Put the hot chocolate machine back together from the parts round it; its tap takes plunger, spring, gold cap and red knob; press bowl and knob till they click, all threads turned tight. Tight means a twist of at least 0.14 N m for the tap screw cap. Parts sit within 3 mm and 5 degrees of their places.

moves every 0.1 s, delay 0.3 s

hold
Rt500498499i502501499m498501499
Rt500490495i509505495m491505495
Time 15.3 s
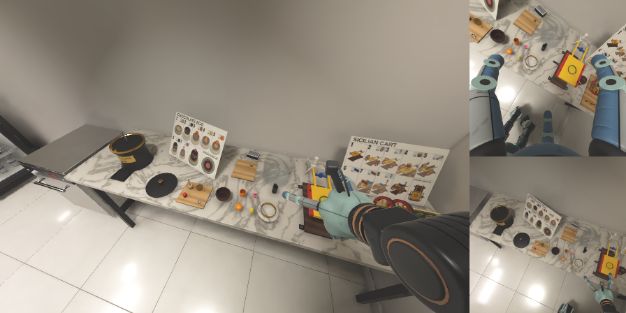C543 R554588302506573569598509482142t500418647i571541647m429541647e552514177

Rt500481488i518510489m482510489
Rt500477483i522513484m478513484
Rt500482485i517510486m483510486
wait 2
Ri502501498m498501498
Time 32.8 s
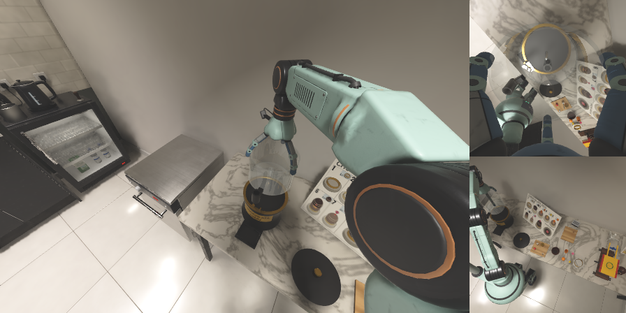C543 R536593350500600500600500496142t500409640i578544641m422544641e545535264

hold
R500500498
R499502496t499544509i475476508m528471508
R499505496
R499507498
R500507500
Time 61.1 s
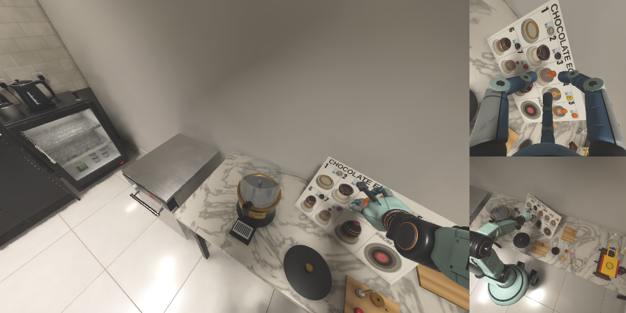C543 R608611316538561570592464482040t500472647i524514647m476514646e556512217

B501474500
B501472500
B502470499
B502468499
R501500500 B502468500
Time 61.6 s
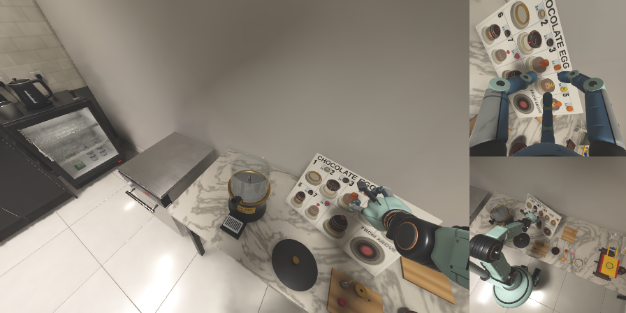C543 R608611316538561570592464482040t500472647i524514647m476514646e556512217

B502466500
B502465500
B502464500
B502463500
B502462500
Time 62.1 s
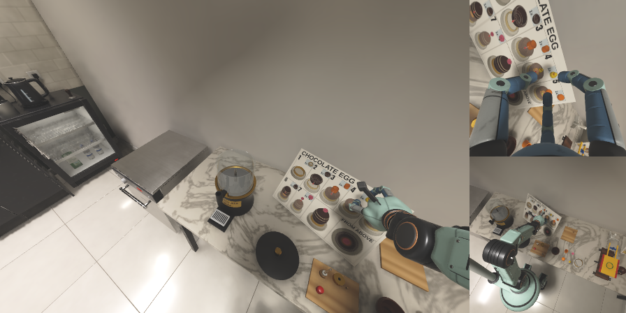C543 R608611316538561570592464482040t500472647i524514647m476514646e555512217

B502462500
B502461500
B502461500
B502459499
B502460499
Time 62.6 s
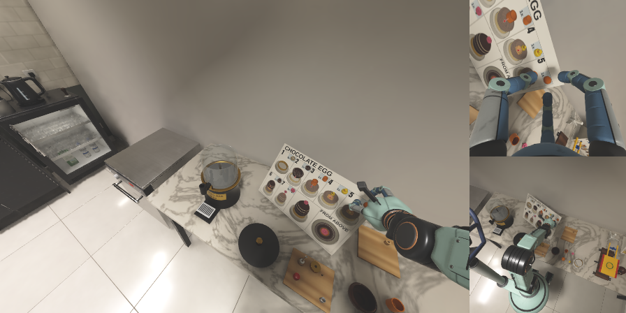C543 R608611316538561570592464482040t500472647i524514647m476514646e557512216

B502460500
B502460500
B502461500
B503462500
B503461500
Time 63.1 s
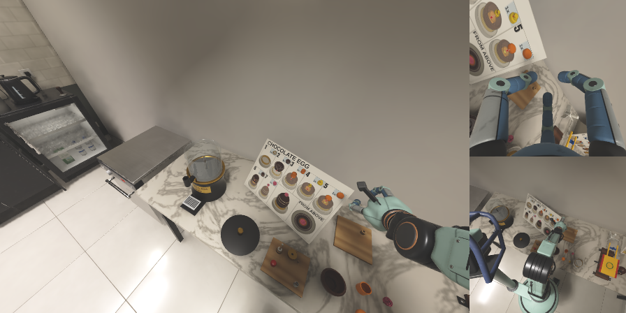C543 R608611316538561570592464482040t500472647i524514647m476514646e557512216

B502461500
B502463500
B502464500
B502465499
B502466499
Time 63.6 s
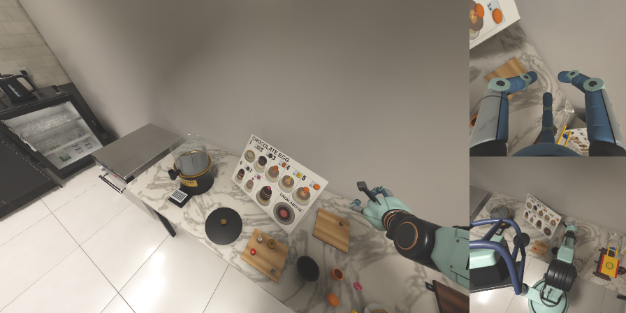C543 R608611316537561570592464482040t500472647i524514647m476514646e557512216

B502467500
B501468500
B501470500
B502472500
B502474500
